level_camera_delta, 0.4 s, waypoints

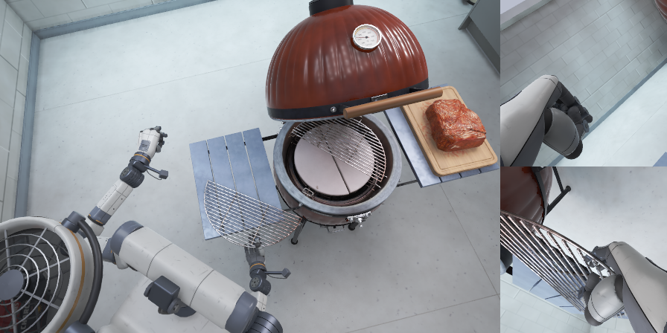R -66 1249 245, -17 -8 98, -2 100 8, 41, tips 21 44 80, 21 100 125, 4 99 125, -13 101 122, -38 122 87. L -399 992 573, 15 75 64, -17 66 -73, 0, tips 21 -44 80, 18 -46 124, 6 -44 74, -10 -40 66, -22 -38 60. Camera 2108, -7 91 40, 100 7 0

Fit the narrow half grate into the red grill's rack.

R499499503500500500499t500500500i500499500m500496500r500497500l500500500 L500500500t500500500i500499501m500500500r500500500l500500501
